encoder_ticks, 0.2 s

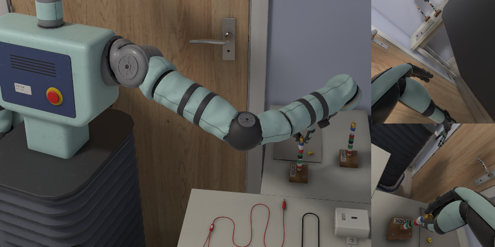R joints -19 68 36 75 151 -125 -54, 242 -607 134, 0 0 -100, 33 94 0, 9, tips 12 28 105, 20 49 106, 5 49 105. L joints -8 -2 -24 144 67 -130 10, 249 60 81, 0 0 -100, -42 91 0, 81, tips 13 10 103, 18 -89 104, 3 -90 105. Torso joints 254. Base. Camera -1061 -901 1102, 74 36 -57, 42 -91 -4
1828,2827,2452,2902,3763,623,1432,9,12,28,105,20,49,106,5,49,105,1955,2027,1774,3684,2806,566,2166,81,13,10,103,18,-89,104,3,-90,105,254,0,0,2048

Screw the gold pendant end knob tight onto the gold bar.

1810,2788,2499,2938,3706,679,1494,0,12,28,105,20,47,106,5,45,105,1955,2028,1773,3683,2804,569,2164,81,13,10,103,18,-89,104,3,-90,105,255,0,0,2048
